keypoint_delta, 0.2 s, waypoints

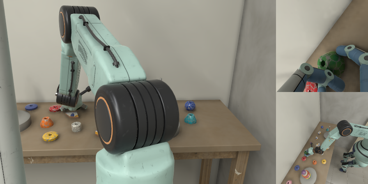R -308 485 1086, -16 48 86, 9 88 -47, 56, tips 0 29 102, 34 20 147, -34 20 147. Base. Camera 514, 0 37 93, 100 -1 0

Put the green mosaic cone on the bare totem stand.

R501506499497504498497496502i500501501m500501500
